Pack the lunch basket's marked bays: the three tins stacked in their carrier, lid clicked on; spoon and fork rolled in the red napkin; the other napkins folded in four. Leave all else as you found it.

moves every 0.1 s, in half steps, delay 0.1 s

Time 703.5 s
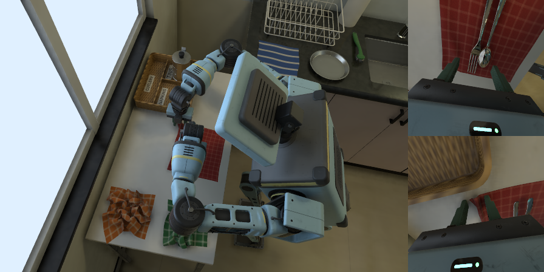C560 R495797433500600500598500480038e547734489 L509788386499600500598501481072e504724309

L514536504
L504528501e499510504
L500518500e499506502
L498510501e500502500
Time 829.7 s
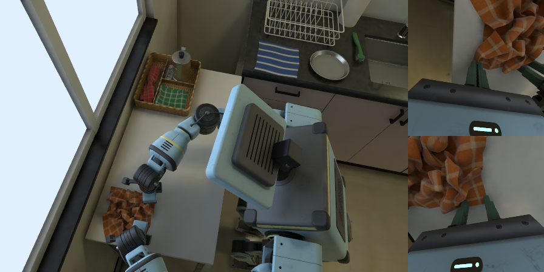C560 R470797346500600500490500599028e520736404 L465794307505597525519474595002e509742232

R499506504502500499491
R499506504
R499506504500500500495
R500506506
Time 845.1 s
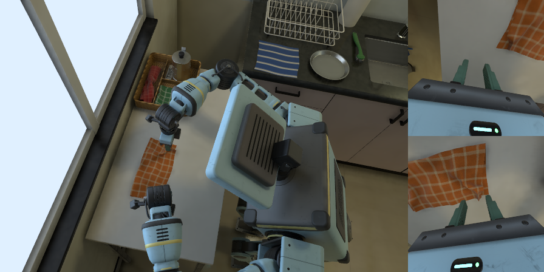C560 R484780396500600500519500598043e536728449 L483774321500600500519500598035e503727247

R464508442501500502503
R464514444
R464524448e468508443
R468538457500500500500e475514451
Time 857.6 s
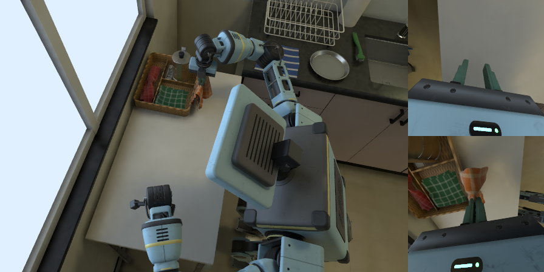C560 R517756463500600500598500481002e588725482 L483774321500600500519500598035e503727247

hold
hold
hold
hold
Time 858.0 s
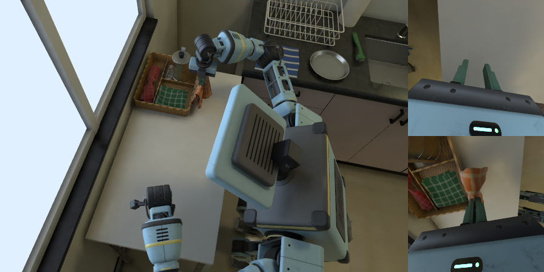C560 R517756463500600500598500481002e588725482 L483774321500600500519500598035e503727247

hold
hold
R488504502
R476508505
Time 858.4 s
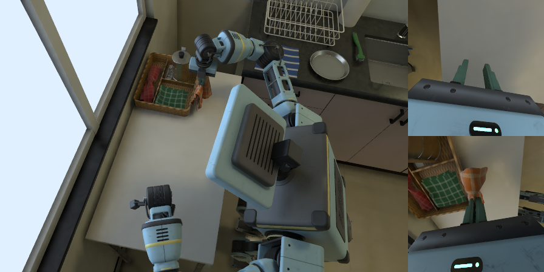C560 R517756463500600500598500481002e587725482 L483774321500600500519500598035e503727247

R464512507
R455516509
R451518511
R453518510
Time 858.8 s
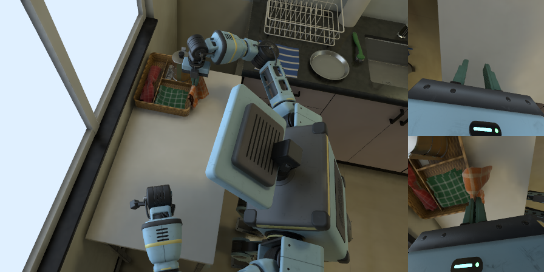C560 R508760465500600500598500481002e580725480 L483774321500600500519500598035e503727247

R453518510
R455522509e462494486
R454524507e466492485
R456526507e464500486
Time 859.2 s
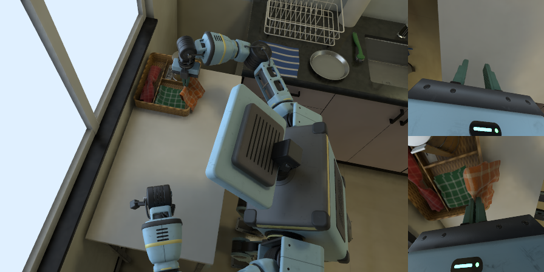C560 R498764467500600500598499481002e572724477 L483774321500600500519500598035e503727247

R457528509
R457528509
R459530508
R459530508
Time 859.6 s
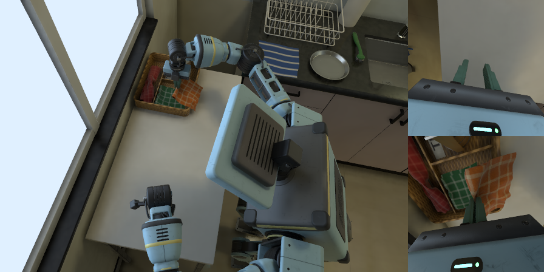C560 R489771469500600500598500481002e564725474 L483774321500600500519500598035e503727247

R459532508
R461532508
R462534507
R462534507
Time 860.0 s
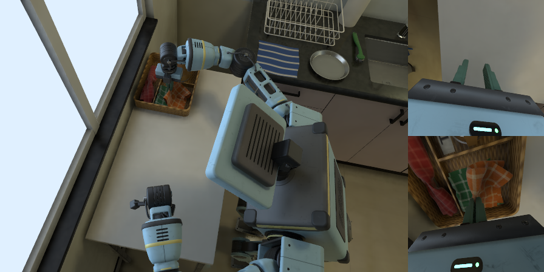C560 R480778471500600500598500481002e556728469 L483774321500600500519500598035e503727247

R464536507
R470540505
R478534504
R486522502
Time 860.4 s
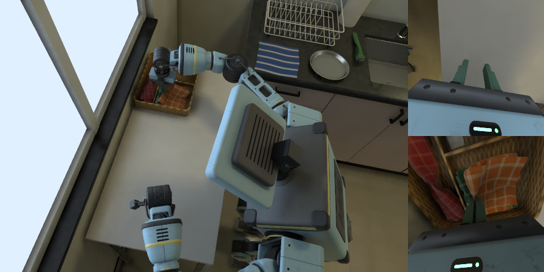C560 R474786472500600500598500481002e550732465 L483774321500600500519500598035e503727247

R492510502
hold
hold
hold
hold
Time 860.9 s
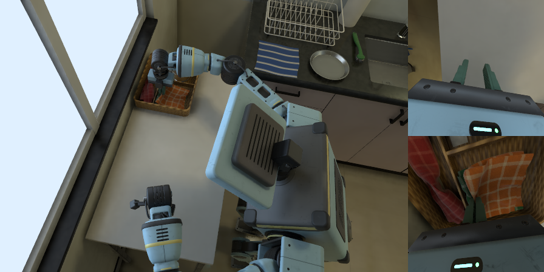C560 R473787472500600500598500481002e549732464 L483774321500600500519500598035e503727247

R498508499
R496514499
R494518502
R494516502
R496510501
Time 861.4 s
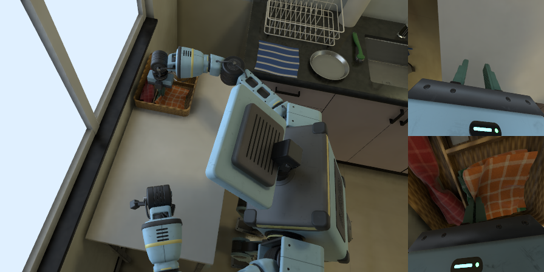C560 R472790472500600500598500481002e548734463 L483774321500600500519500598035e503727247

hold
R500500500
hold
R500500500500500500507 L500500500500500500503
L502496499
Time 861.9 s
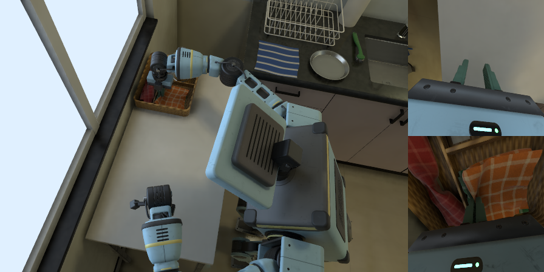C560 R471791472500600500598500481004e548734463 L483774321500600500519500598035e503727247

R500500500500500500511 L501492498500500500509
L503488497
R500498500 L505488496500500500506
L505486496
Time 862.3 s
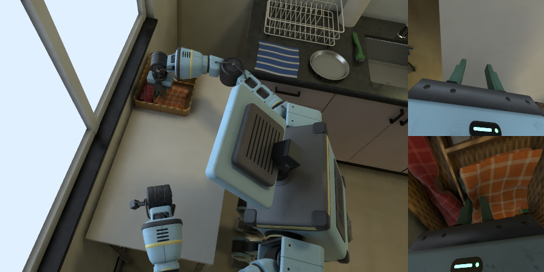C560 R471791472500600500598500481020e548734463 L484772321500600500519500598050e503726246

R500494500 L503486495500500500505
R500478500 L503486495
R500458500500500500506 L505486494500500500506
R501436498 L505486494
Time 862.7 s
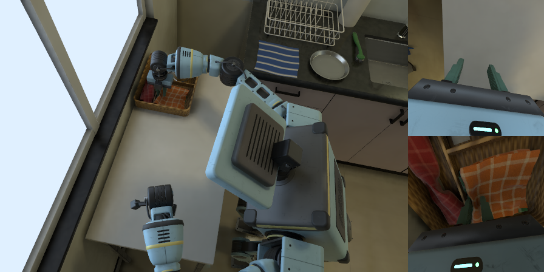C560 R471787473500600500598500481020e548732463 L485769320500600500519500598061e504724245

R503424491500498500518 L505486496500500500506
R513426473500494500500e516460504 L505484496
R524438455500490500515 L505484494500500500506
R535448443500486500500 L505486494
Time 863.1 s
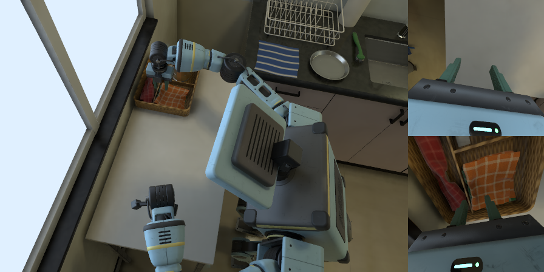C560 R473772468500600500599500484045e550724464 L486766319500600500519500598073e505723245

R538456439500486500514 L505486496500500500506
R539462436499484498500 L505486496e505486496
R538466432499482498510 L505486496500500500505
R539470430500482500500 L505486494
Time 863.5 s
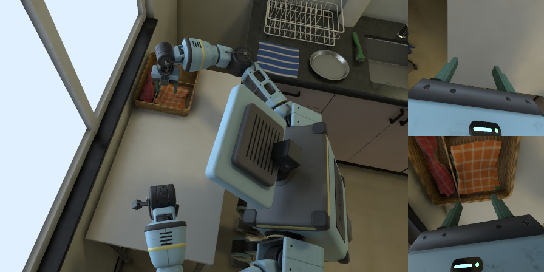C560 R481763455500600500600500495073e556721468 L487763318500600500519500598084e506721244

R541478429500482500507 L505488494500500500506
R543484429499480498500 L505486496
R543488427499478498508 L505486496500500500506
R540490425499478498500e506488500 L503486495
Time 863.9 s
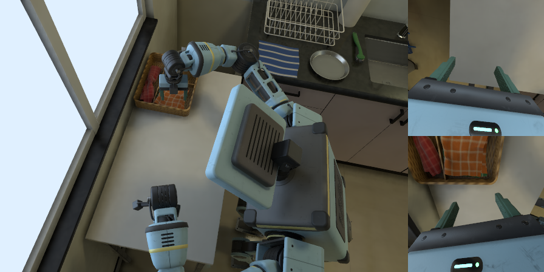C560 R490758439500600501599500510090e559719469 L488760317500600501519499598095e506720243

R541490427498478501507e503484497 L503486495500500500506
R542488425498478501500 L505484494
R543490427499480498508 L505486496500500500506
R542488425499478498500 L505486496
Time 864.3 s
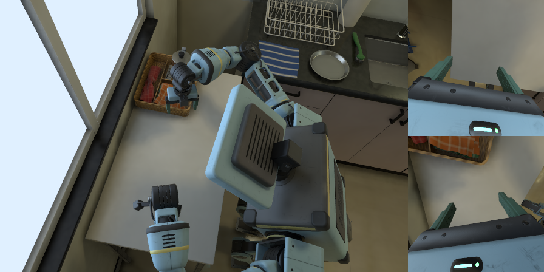C560 R499756423499600500597501526105e559716468 L489756316500600501519499598107e507719242

R541490429499478498503 L503488495
R533492444500484500500 L503488495
R523496460500490500500 L503492497
R511498480 L502496499
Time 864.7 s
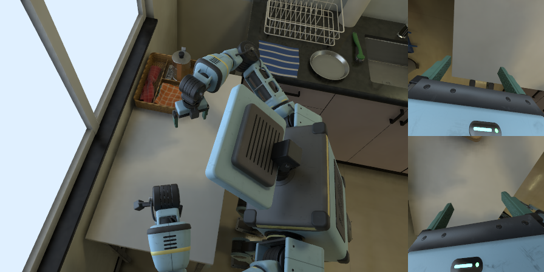C560 R507754410500600501592500539110e557714466 L489754315500600501519499598108e508718242

R503498495498498499500
R500500500
hold
hold
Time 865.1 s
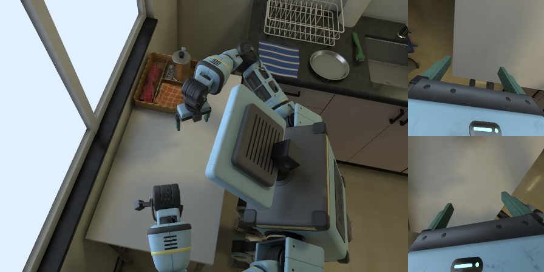C560 R508754408500600500591500540110e557714465 L490754315500600501519499598108e508718242

hold
hold
hold
hold
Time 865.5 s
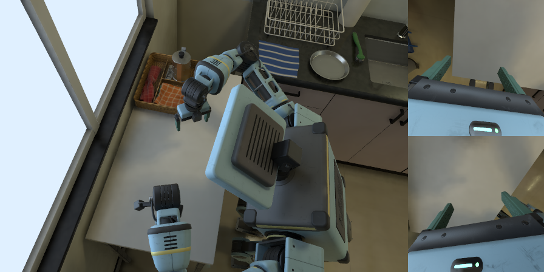C560 R508754408500600500591500540110e557714465 L490754315500600501519499598108e508718242

hold
hold
hold
hold
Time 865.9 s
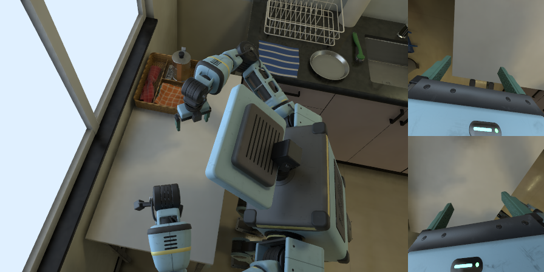C560 R508754408500600500591500540110e557714465 L490754315500600501519499598108e508718242

done
